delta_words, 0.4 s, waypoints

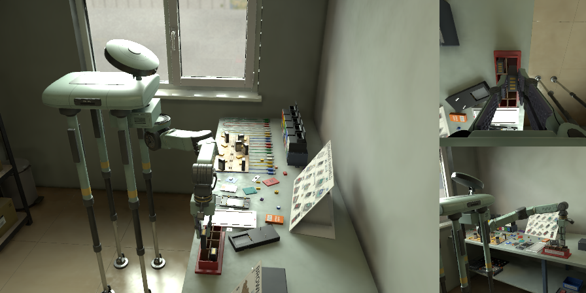R -58 868 1017, -1 100 1, -100 -1 8, 19. Base. Camera 1809, 0 46 89, 100 0 0

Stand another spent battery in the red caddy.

R right 3 down 6 near 4 tipaway 0 close 4 B500500500
